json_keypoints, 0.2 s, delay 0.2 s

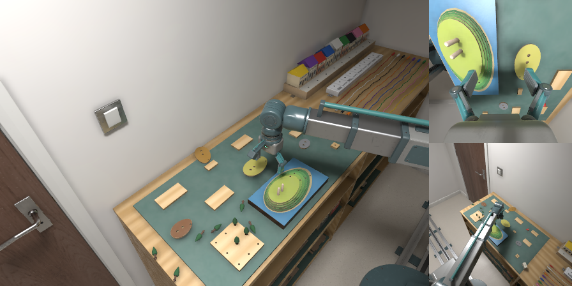R 647 261 941, 0 -1 -100, 100 3 0, 89. Base. Camera 247 843 1696, 56 -48 -68, -69 -72 -7
{"arm": {"points": [646.8, 261.5, 1061.2, 592.8, 259.0, 941.1, 701.5, 262.7, 941.4]}, "base": [0.0, 0.0, 0.000]}

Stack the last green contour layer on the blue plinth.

{"arm": {"points": [727.2, 238.9, 1009.6, 672.7, 236.1, 889.7, 781.3, 242.4, 889.5]}}
